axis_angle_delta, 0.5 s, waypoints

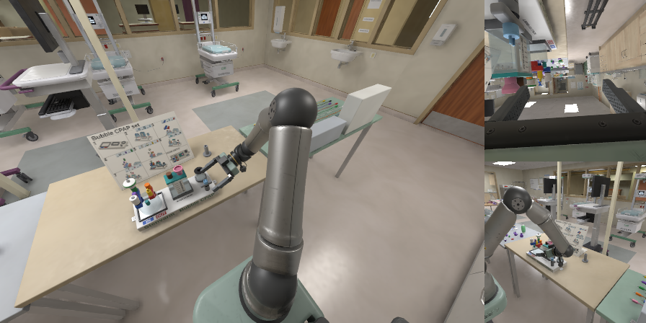R 450 -5 180, 0 92 -38, -100 -1 -1, 110. Base. Camera 2 107 707, 61 -38 -69, -52 -85 0

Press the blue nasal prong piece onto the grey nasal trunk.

done
